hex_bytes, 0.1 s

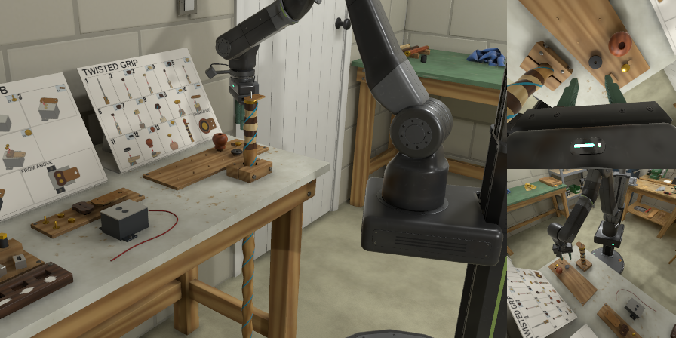R -25 489 1557, 0 100 0, -26 0 97, 46. Base. Camera 600, 1 37 93, 100 -2 0

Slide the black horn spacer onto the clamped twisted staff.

82B8258AE7F9807876948800800800
